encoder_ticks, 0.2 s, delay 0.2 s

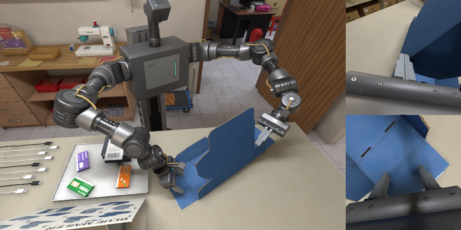R joints 107 34 -125 93 -32 12 -85, 633 -188 858, 27 44 -86, 86 -51 0, 65. L joints 107 30 -127 68 -6 47 -92, 701 145 982, 15 -81 -57, -98 -17 -1, 0. Torso joints 629. Base. Camera 905 -375 1544, -64 36 -68, 50 87 -1
3263,2439,623,3104,1684,2182,1080,65,3265,2391,608,2826,1982,2583,998,0,629,0,0,2048

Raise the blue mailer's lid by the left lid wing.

3252,2433,622,3097,1687,2175,1083,66,3267,2434,582,2942,1998,2574,936,5,629,0,0,2048
